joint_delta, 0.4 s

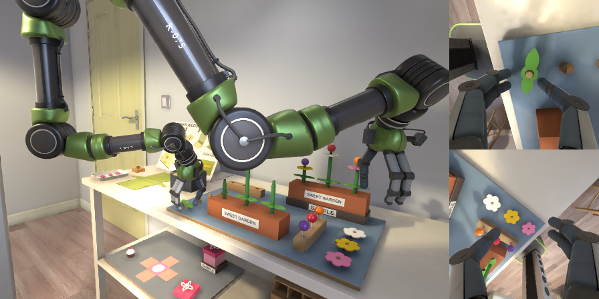R joints 37 26 88 -138 108 -73, 544 -489 947, 0 0 -100, -62 -78 0, 79, tips 0 -49 146, 12 47 147, -12 47 147. L joints -39 -8 107 156 69 35, 398 26 795, -5 7 -100, 100 -8 -5, 42, tips 0 30 145, 12 -29 146, -12 -29 146. Torso joints 644. Camera -75 -640 1114, 68 71 -16, 72 -69 3

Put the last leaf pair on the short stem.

R500500500500500500501t500500500i500500500m500500500 L491492501467478531499t500499500i500500500m500500500
